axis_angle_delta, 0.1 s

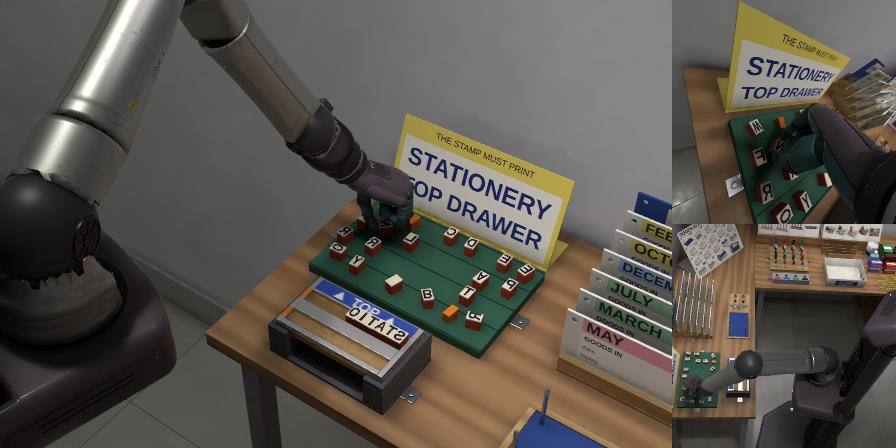R 617 103 28, 0 0 -100, 84 -54 0, 9, tips 15 29 125, 16 62 127, 6 43 74, -10 40 66, -21 39 59. Base. Camera -167 -778 1087, 46 59 -67, 77 -63 -3

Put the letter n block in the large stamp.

position: -0.1 -0.1 2.3; gripper: 0.0; thumb: 0.2 1.8 -0.6; index: 0.3 -1.6 -0.7; middle: 0.0 0.0 -0.3; ring: 0.0 0.0 -0.3; little: 0.1 0.0 -0.3
base: 0.0 0.0 0.0
